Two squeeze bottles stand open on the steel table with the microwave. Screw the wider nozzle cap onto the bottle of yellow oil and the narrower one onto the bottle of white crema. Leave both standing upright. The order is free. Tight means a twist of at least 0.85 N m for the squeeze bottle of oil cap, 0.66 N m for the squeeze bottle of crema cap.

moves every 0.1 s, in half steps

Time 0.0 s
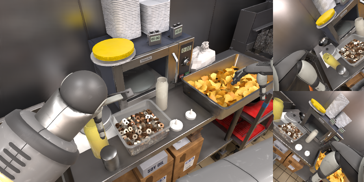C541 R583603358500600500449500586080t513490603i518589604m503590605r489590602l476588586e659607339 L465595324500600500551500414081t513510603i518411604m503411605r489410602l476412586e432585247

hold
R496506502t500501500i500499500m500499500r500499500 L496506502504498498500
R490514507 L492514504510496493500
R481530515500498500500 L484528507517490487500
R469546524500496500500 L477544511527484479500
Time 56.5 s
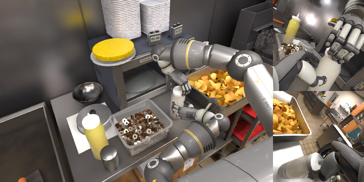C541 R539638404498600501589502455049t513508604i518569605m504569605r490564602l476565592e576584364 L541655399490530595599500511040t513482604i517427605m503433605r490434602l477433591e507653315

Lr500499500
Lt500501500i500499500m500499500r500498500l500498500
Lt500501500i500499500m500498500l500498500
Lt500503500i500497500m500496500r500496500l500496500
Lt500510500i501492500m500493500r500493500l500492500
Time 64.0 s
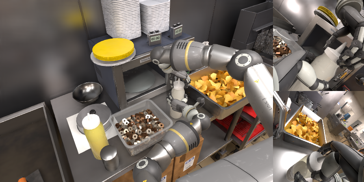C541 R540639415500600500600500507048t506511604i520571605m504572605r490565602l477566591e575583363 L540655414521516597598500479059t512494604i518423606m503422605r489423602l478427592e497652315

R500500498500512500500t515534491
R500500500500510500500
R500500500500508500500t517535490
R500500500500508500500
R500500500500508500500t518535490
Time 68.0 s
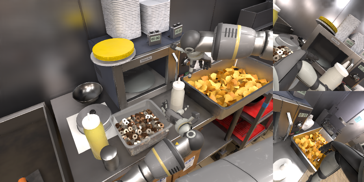C541 R557618411500600499573500569080t512489603i518589604m503589606r489590602l476588586e610573357 L533646389536516592593500464081t512510603i518414605m503410606r490410602l477414587e475662302

hold
hold
hold
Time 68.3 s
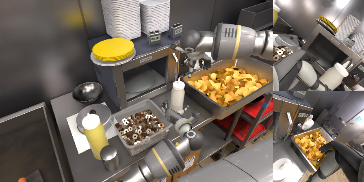C541 R557618411500600499573500569080t512489603i518589604m503589606r489590602l476588586e610573357 L533646389536516592593500464081t512510603i518414605m503410606r490410602l477414587e475662302

hold
hold
hold
hold
hold
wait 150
done
